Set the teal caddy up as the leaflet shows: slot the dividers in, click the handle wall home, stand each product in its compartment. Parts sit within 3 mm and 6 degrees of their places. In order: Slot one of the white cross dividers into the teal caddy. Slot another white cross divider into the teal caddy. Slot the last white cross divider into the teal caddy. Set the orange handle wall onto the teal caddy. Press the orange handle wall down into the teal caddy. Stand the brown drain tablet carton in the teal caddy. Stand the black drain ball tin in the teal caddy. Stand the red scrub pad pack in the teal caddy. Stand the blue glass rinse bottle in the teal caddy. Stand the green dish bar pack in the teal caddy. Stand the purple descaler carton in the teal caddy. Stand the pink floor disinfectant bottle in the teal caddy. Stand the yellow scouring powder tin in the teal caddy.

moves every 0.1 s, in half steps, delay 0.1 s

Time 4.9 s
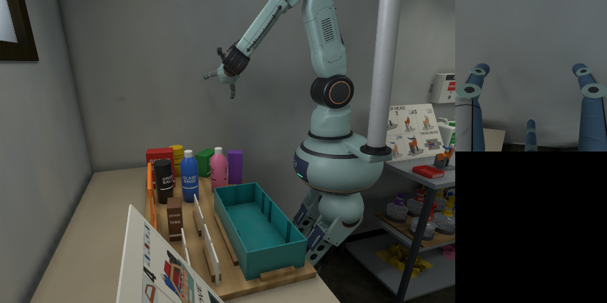C519 R497520544482530594598513514142t500418647i571541647m429541647e568439495

hold
B500502502
B501508509
B502516517
B502523525
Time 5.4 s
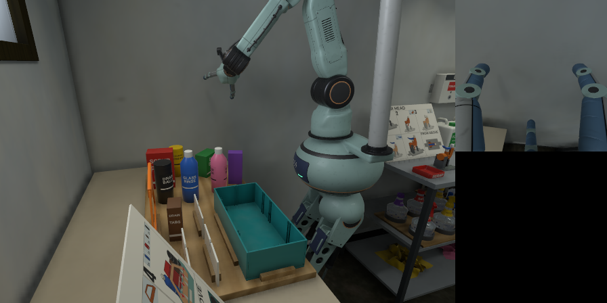C519 R496520541481531593598513516142t500418647i571541647m429541647e568439493

B502528530
B502531534
B502531535
B502529532
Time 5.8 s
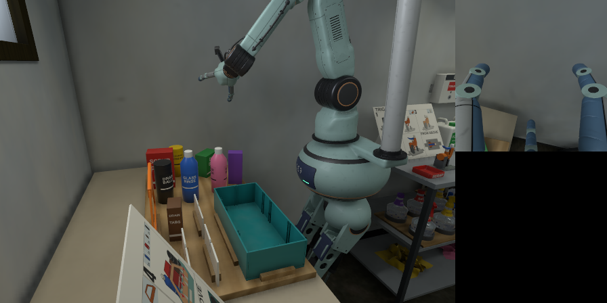C519 R493520518472530591596513525142t500418647i571541647m429541647e569439479

B503526528
B502520522
B501513515
hold
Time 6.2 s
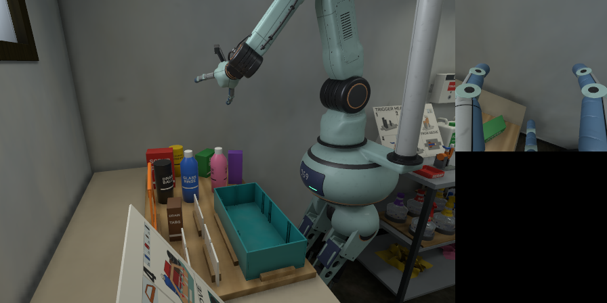C519 R492520499465530589594513533142t500418647i571541647m429541647e571439466

hold
hold
hold
hold
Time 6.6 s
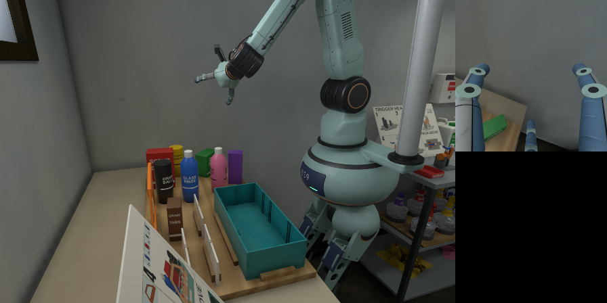C519 R492520499464530588593513533142t500418647i571541647m429541647e572439464

hold
hold
hold
R498512470494500498500t500512500i490494500m510494500
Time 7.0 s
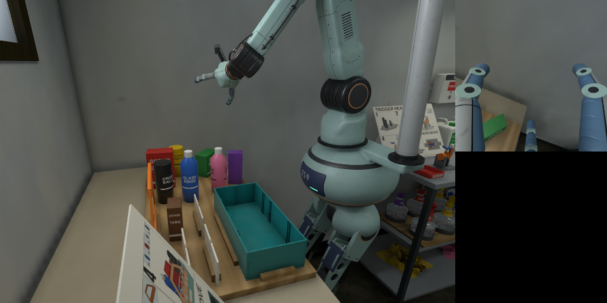C519 R492520499464530588593513533142t500418647i571541647m429541647e572439464

R497524439489500495500
R495532415484500491500t500510499i491495499m509495499
R496538405478500490500t500507499i491495499m509495499
R497542403472500490500t500506500i490495500m510495500
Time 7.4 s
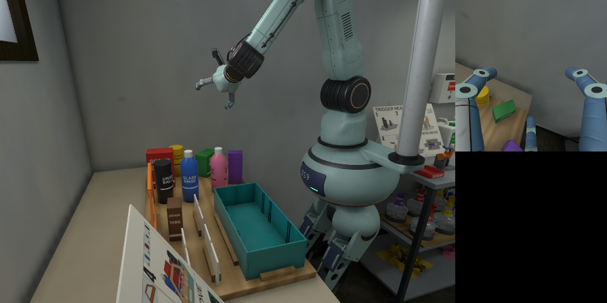C519 R491526485466540585594512532122t500431647i560534647m440534647e569441461

R499544404470500489500t500506500i490494500m510494500
R499544402468498487500t500506500i489494500m511494500
R499544402467498486500t500507500i490494500m510494500
R499544404466500488500t500508500i490494500m510494500
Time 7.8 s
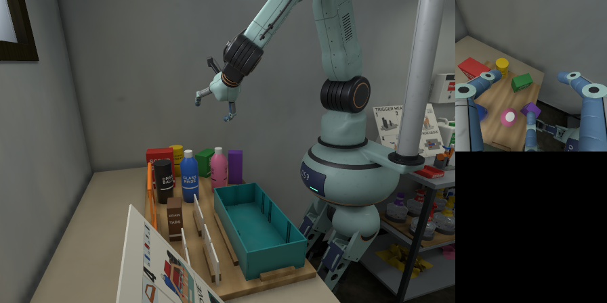C519 R491536463470561573595510530097t500439646i547527647m453527647e566443455

R498544406468500489500t500508500i490494500m510494500
R499546404468500487500t500509500i490494500m510494500
R499548404467500486500t500509500i490494500m510494500
R499548404466500488500t500510500i490494500m510494500
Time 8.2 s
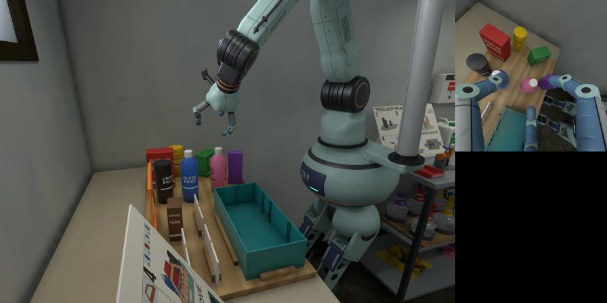C519 R492546441477579557596508528072t500449647i535520647m465520647e562446450

R500546404468500489500t500512500i489494500m511494500
R500548404470500487500t500512500i489494500m511494500
R499550408470498489500t500512500i489494500m511494500
R497550408472498490500t500512500i495497500m505497500
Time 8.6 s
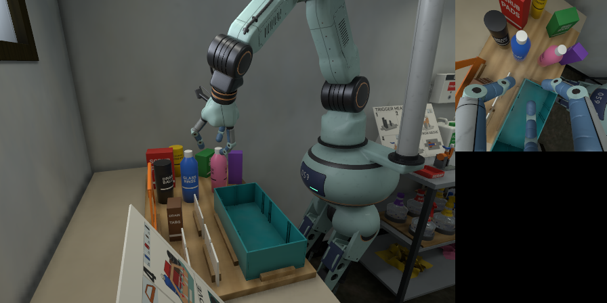C519 R492557419485591538596505527044t500464647i523513647m477513647e557451443

R497548408474500490500t500512500i495497500m505497500
R499552404474500490500t500512500
R499552408476500491500t500506497i489493495m511493495
R499552408476500491500t500504500i499499500m501499500
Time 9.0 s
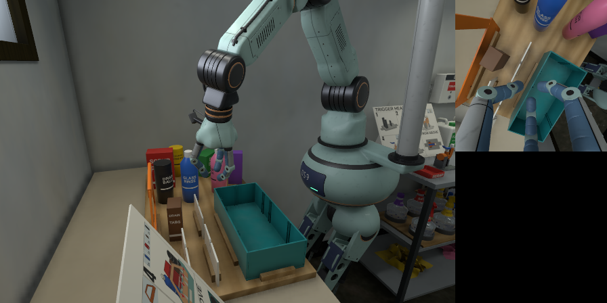C519 R492568398492598520596502526025t500478647i517510647m483510647e551458436

R497552408477498491500t500507497i491495495m509495495
R497552410481498494500t500515494i484491490m516491490
R498552412483498495500t500500501i499500500m501500500
R498542429487498496500i509505505m491505505
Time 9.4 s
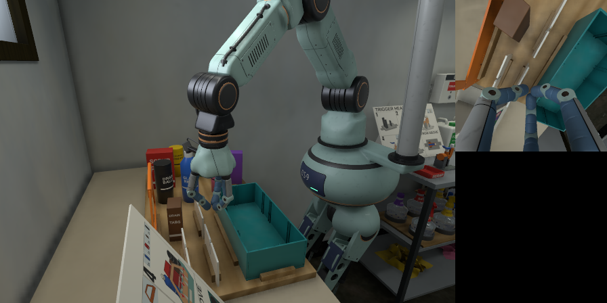C519 R493579377498600505596501527000t500489642i506503641m494503641e545468427

R497530451490498497500
R498514479
R500504494
R500500500
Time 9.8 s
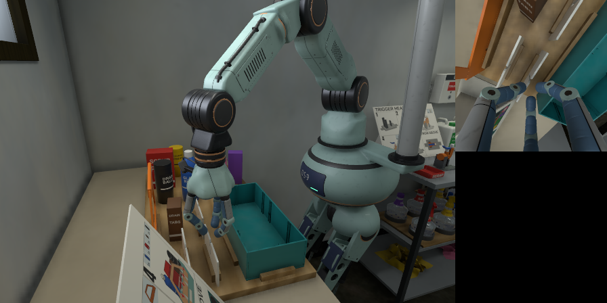C519 R492585368500600500596500528020t500482646i515509646m484509646e543476421

hold
hold
hold
R499518504
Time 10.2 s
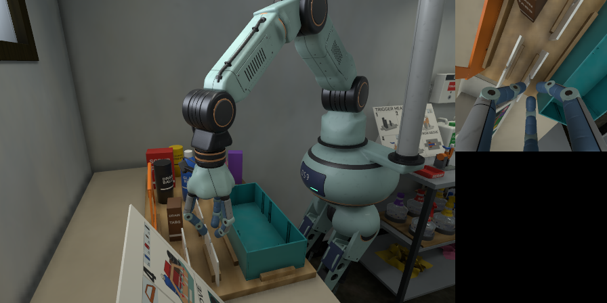C519 R492585368500600500596500528021t500482646i516509647m484509647e543475421

R496536505498500499500
R496542505
R499542504
R500536500
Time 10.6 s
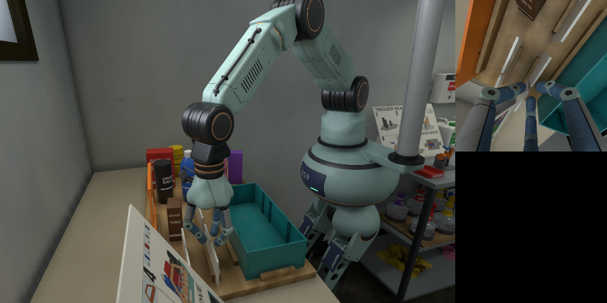C519 R492592369500600499596500528021t500482646i516509647m484509647e541478420

R500526500
R500514500
hold
hold
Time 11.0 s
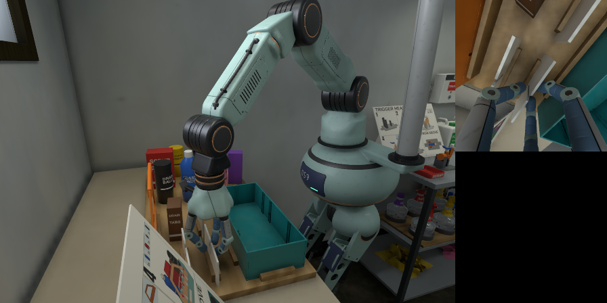C519 R492597369500600499596500528021t500482646i516509647m484509647e539482419

hold
Rt500505500i496498500m504498500
hold
Rt500505500i495498500m505498500
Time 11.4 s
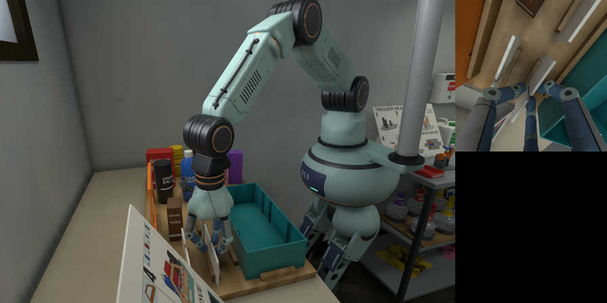C519 R492597369500600499596500528017t500484646i515508647m485508647e539482419

Rt500505500i495497500m505498500
Rt500505500i495497500m505497500
Rt500505500i495497500m505497500
Rt500499500i500500499m505497500
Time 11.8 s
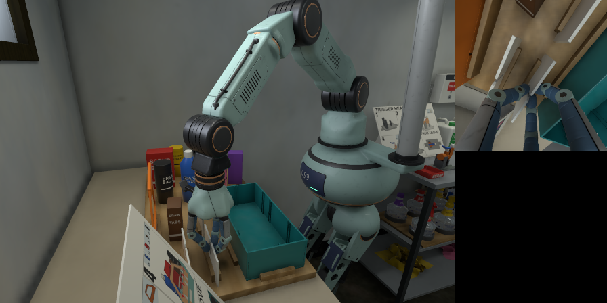C519 R492597369500600499596500528007t500489647i510506647m490506647e539482419

Rm506496499
Rt500507496i492494495m507495495
Rt500514494i485491492m513491490
Rt500518491i480488488m518489486
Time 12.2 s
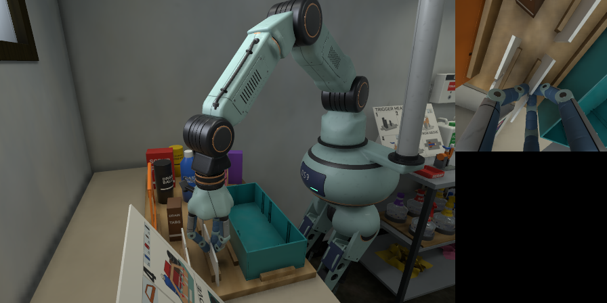C519 R492597369500600499596500528002t500489647i508505646m494505647e539482419

Ri482489488
hold
R500498500
R500484500
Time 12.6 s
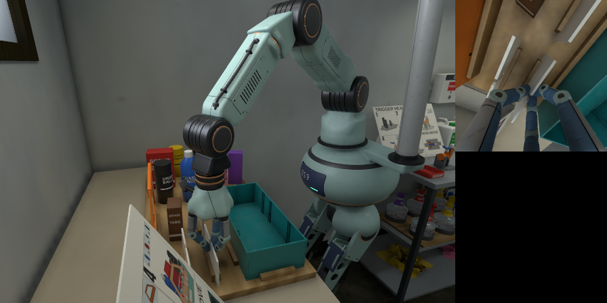C519 R492597369500600499596500528000t500490647i506505646m495505646e539482419

R500462500
R502444501500508500500
R501436502500520500500
R500434506500530500500
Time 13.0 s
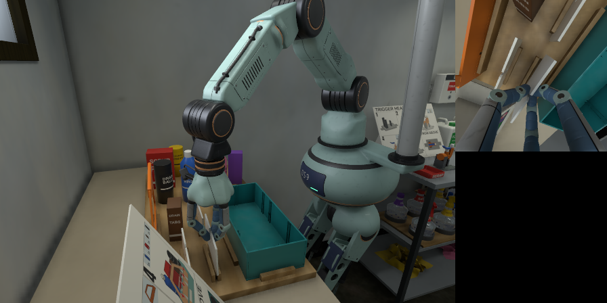C519 R492588369500600499597501524000t500490647i506505646m494505646e541477421

R502440513500536500500
R503450518500538500500
R502460521499538502500
R505468524499536502500
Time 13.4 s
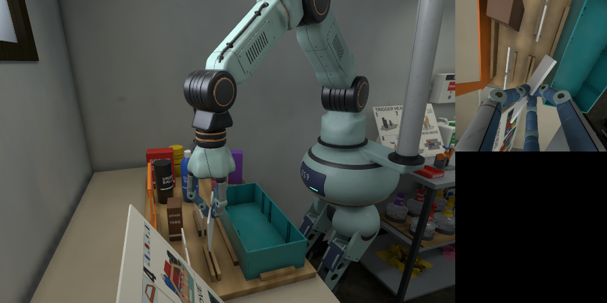C519 R492576372499600498600501497000t500490647i506505646m494505646e545469425

R509474527500536500500
R511478532500538500500
R515484535500538500500
R522490540500536500500
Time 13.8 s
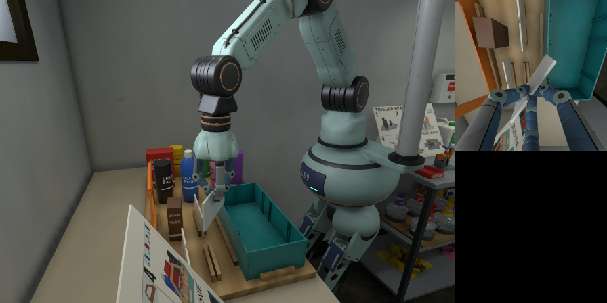C519 R494570379497600498595502468000t500490647i506505646m494505646e548463431

R530496542498536499500
R537500546498538499500
R539504547500538500500
R539508545499538502500
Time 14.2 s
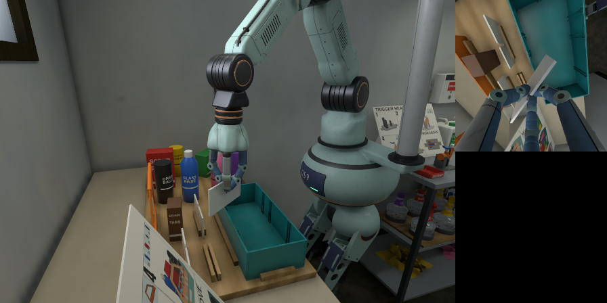C519 R501569389497600498582501443000t500490647i506505646m494505646e553456437

R542512543499538502500
R538514540498536499500m517489487
R536516535498536499500
R529514529498538499500
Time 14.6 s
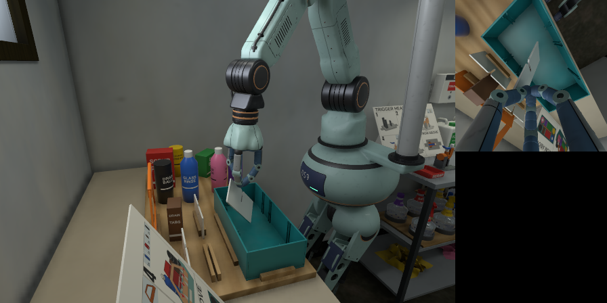C519 R510572398495600497562501422000t500493645i505503645m494503646e558450442

R524512524498538499500
R518510518498534499500
R511508512500530500500
R505504506500524500500
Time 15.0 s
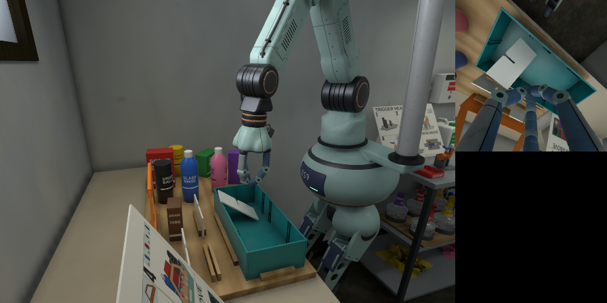C519 R515575403495600497538500408000t500493645i505503645m494503646e560448444

R501502502500514500500t500507496i490494494m510494493
R499500502500508500500t500500499i499499499m502499498
Rm502499498
Rt500501499m502499498
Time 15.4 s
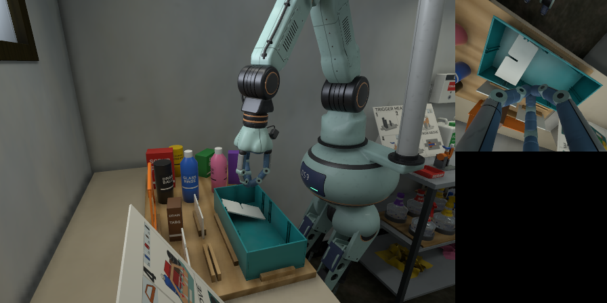C519 R515575404494600498529499404000t500492646i506503646m493503646e560448444

hold
Rt500502501i499499501m502499501
hold
Rt500503501i498498501
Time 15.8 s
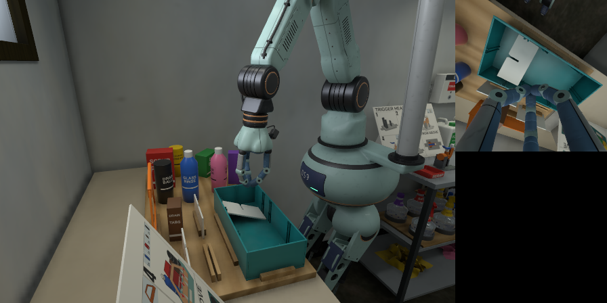C519 R515575404494600498529500404001t500491647i507504646m493504647e560448445

Rt500502499i498499499m502499498
Rt500505498i495497497m506497497
Rt500505497i494496496m507496496
Ri495496497
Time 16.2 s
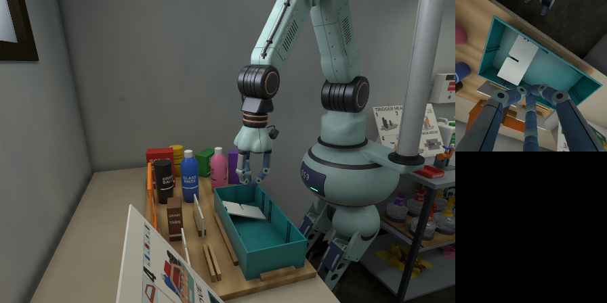C519 R515575404494600498529500404000t500492647i506504647m493504647e560448444

hold
Rm506497497
hold
hold
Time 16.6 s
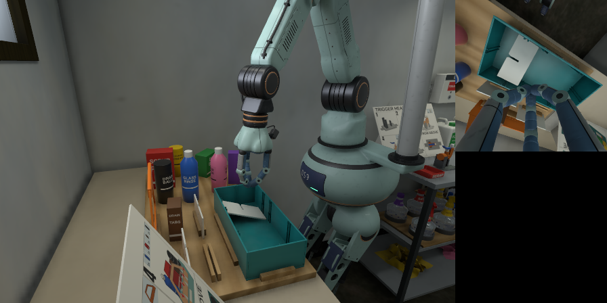C519 R515575404494600498529500404000t500492647i506503647m494503647e560448444

hold
hold
Ri495497497
hold
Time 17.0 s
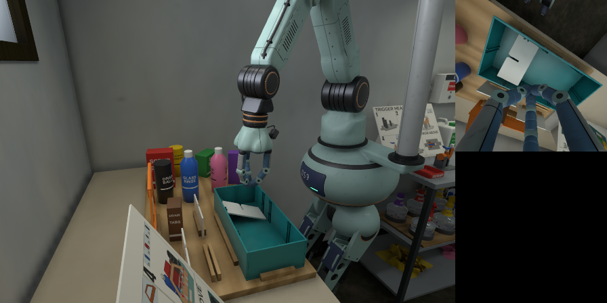C519 R515575404494600498529500404000t500492647i506503647m494503647e560448444

Rt500497499i503502500m497502500
Rt500495499i504503500m496503500
Rt500494500i504503500
Rt500486505i504502500m496503500
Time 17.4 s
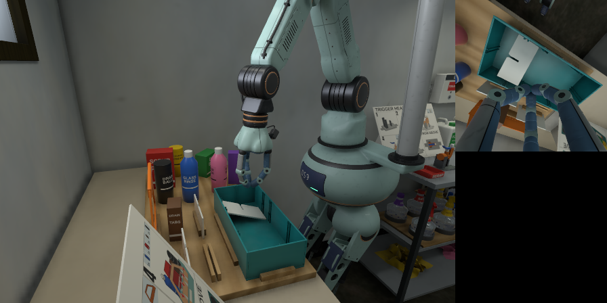C519 R515575404494600498529500404005t500489646i509505647m491505647e560448444

Rt500486504i504502500m496502500
Rt500486504i504502500m496502500
Rt500486503i504502500m496502500
Rt500486502i504502499m496502499
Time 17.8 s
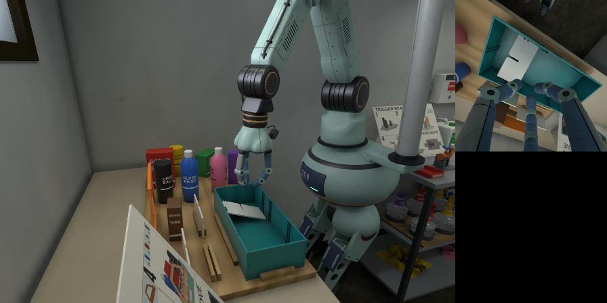C519 R515575404494600498529500404023t500472651i513508647m487508647e560448444

Rt500485501i504502499m496502499
Rt500485500i504503499m496502499
Rt500485500i505503500m496503500
Rt500485499i506503500m495503500
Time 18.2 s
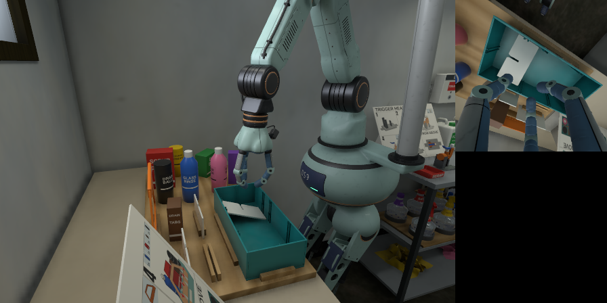C519 R515575404494600498529500404042t500454653i518510645m483510646e560448444

Rt500486499i506504501m494503501
Rt500487498i507504501m494503501
R499508502500500506500t500489497i507504501m494504500
R497516503498502514500t500490497i507504500m494504500
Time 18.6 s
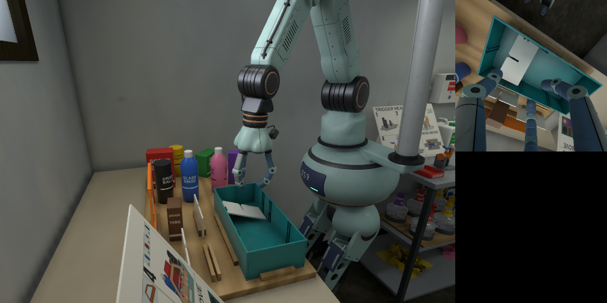C519 R515575404493600498529500404064t500436651i525514646m476514647e560448444

R494524505496502520500t500490496i505503500m494504500
R491532508498502520500t500491497
R491536508499502518500
R491536508497500516500
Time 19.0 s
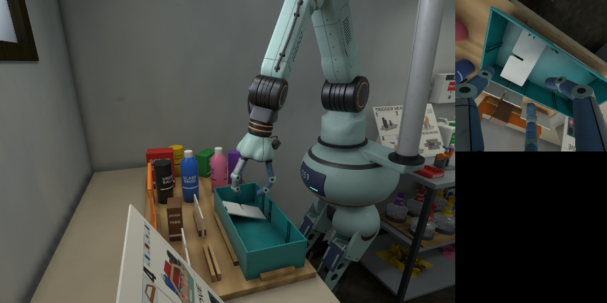C519 R513581405480598497527502404081t500424647i530518646m470518646e560449443

R491536508497500516500m499500500
R491536508498502514500
R492528506499502512500
R494522505499502512500
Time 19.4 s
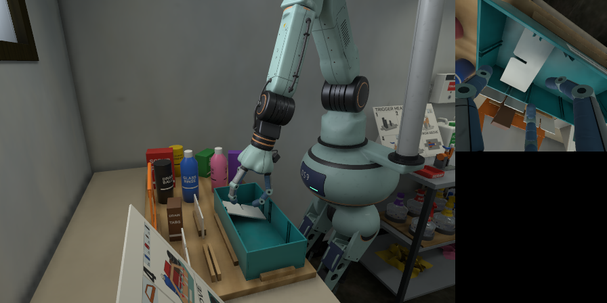C519 R511589407469595495526504404083t500423646i531518646m469518647e557452439

R498512501
hold
hold
hold
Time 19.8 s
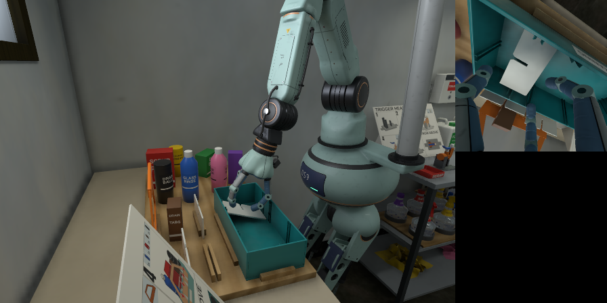C519 R510592407465594495525504403083t500423646i531518646m469518647e555454437

hold
R498512499
R498526499499500502500
R498532499
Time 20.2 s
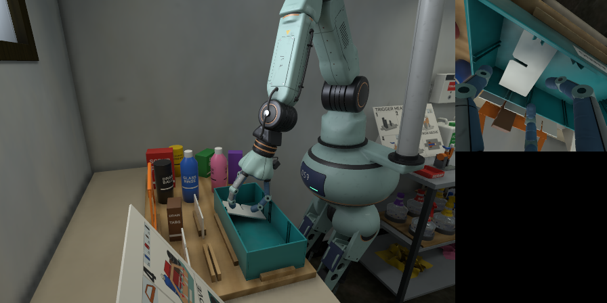C519 R510593407465593495525504403083t500423646i531518646m469518647e555455437

R500530500502500501500
R500526500
R500522500
R500520500
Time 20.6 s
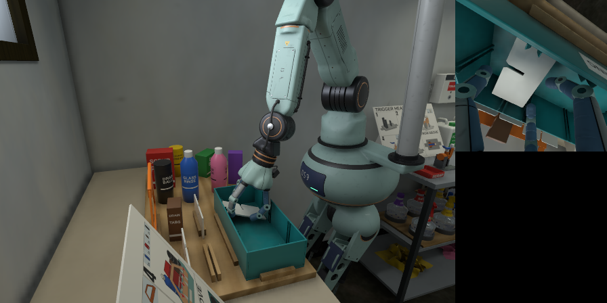C519 R510600407464593495525505403083t500423646i531518646m469518647e551459433

R500518500
hold
hold
R498500499
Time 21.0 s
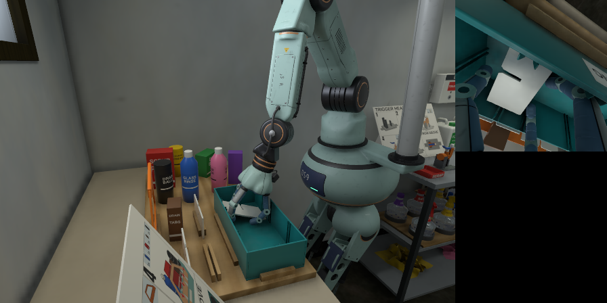C519 R510603407464593495525505403083t500423646i531518646m469518647e549462431

hold
R500500500
hold
Rt500509501i495497501m505497501
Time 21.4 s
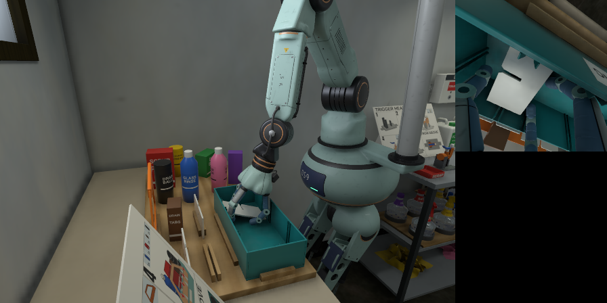C519 R510603407464593495525505403083t500423646i531518646m469518647e549462431

Rt500517503i496498501m504498501
Rt500517503i496498501m504498501
Rt500517502i496498501m504498501
Rt500517501i496498501m504498501
